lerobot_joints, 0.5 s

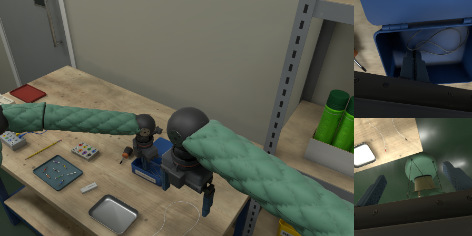R joints 119 30 -83 115 122 -98 89, 543 16 345, 0 0 -100, 0 -100 0, 110. L joints 115 56 -122 102 101 -76 29, 780 391 26, 0 0 -100, -19 -98 0, 4. Torso joints 530. Camera 144 -273 940, 63 50 -59, 63 -77 2
{"right_j1.pos": 118.9, "right_j2.pos": 29.8, "right_j3.pos": -82.6, "right_j4.pos": 115.3, "right_j5.pos": 121.9, "right_j6.pos": -97.9, "right_j7.pos": 89.4, "right_grip.pos": 100, "left_j1.pos": 114.9, "left_j2.pos": 56.4, "left_j3.pos": -122.0, "left_j4.pos": 101.7, "left_j5.pos": 100.9, "left_j6.pos": -76.4, "left_j7.pos": 29.1, "left_grip.pos": 3, "t1.pos": 530.1}

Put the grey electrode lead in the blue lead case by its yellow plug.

{"right_j1.pos": 118.9, "right_j2.pos": 29.7, "right_j3.pos": -82.6, "right_j4.pos": 115.3, "right_j5.pos": 121.9, "right_j6.pos": -97.9, "right_j7.pos": 89.4, "right_grip.pos": 100, "left_j1.pos": 114.6, "left_j2.pos": 56.8, "left_j3.pos": -122.1, "left_j4.pos": 101.8, "left_j5.pos": 100.5, "left_j6.pos": -76.2, "left_j7.pos": 28.9, "left_grip.pos": 0, "t1.pos": 530.0}
